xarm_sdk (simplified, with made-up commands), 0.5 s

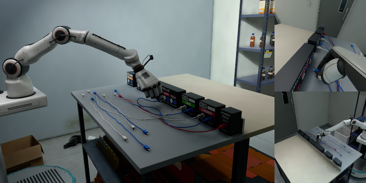R 685 -589 52, 38 -6 -92, -25 -97 -4, 0, tips 22 51 176, 23 81 178, 9 64 89, -14 61 79, -31 60 72. Base. Camera -208 -1604 492, 56 78 -28, 80 -60 -4
arm.set_servo_cartesian([684.9, -588.9, 51.7, -177.4, -22.4, -15.4])
arm.set_gripper_position(0)
arm.move_thumb(21.9, 51.4, 176.1)
arm.move_index(22.7, 80.5, 177.9)
arm.move_middle(9.5, 64.2, 89.4)
arm.move_ring(-14.5, 60.9, 79.4)
arm.move_little(-31.2, 59.5, 72.1)
base.move(0.0, 0.0, 0.0)

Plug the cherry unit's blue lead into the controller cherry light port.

arm.set_servo_cartesian([692.1, -589.6, 51.7, -177.5, -22.4, -15.8])
arm.move_thumb(22.9, 56.4, 175.1)
arm.move_index(23.7, 76.5, 176.9)
arm.move_middle(9.4, 63.2, 90.6)
arm.move_ring(-14.5, 60.4, 80.9)
arm.move_little(-30.2, 58.5, 73.6)
base.move(0.0, -0.1, 0.0)
